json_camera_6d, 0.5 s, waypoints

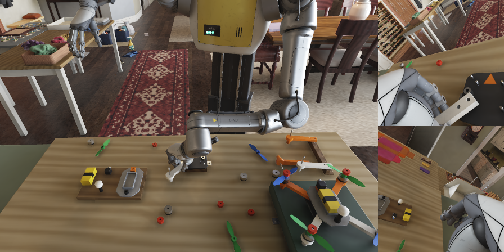R -388 -305 908, 3 80 59, -37 56 -74, 104, tips 9 -10 133, 25 112 135, 7 113 135, -11 113 131. L -34 160 905, 0 79 61, 70 44 -56, 15, tips 16 -35 134, 25 -66 135, 7 -66 135, -11 -47 60. Base. Camera 1532, -3 -80 -59
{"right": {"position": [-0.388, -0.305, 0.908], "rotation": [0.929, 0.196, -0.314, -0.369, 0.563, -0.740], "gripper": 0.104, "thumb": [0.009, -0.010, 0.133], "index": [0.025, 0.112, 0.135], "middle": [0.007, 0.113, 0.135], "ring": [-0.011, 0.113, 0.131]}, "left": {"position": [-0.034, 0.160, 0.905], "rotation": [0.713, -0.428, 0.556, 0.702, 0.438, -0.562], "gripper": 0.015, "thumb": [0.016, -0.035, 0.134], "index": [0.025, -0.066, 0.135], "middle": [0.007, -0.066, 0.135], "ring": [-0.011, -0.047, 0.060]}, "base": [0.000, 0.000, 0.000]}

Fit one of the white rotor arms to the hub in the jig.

{"right": {"position": [-0.388, -0.305, 0.908], "rotation": [0.929, 0.196, -0.314, -0.369, 0.563, -0.740], "gripper": 0.104, "thumb": [0.009, -0.010, 0.133], "index": [0.025, 0.112, 0.135], "middle": [0.007, 0.113, 0.135], "ring": [-0.011, 0.113, 0.131]}, "left": {"position": [-0.035, 0.169, 0.913], "rotation": [0.713, -0.427, 0.557, 0.701, 0.439, -0.562], "gripper": 0.000, "thumb": [0.015, -0.054, 0.127], "index": [0.024, -0.057, 0.132], "middle": [0.006, -0.057, 0.131], "ring": [-0.011, -0.046, 0.061]}, "base": [0.000, 0.000, 0.000]}
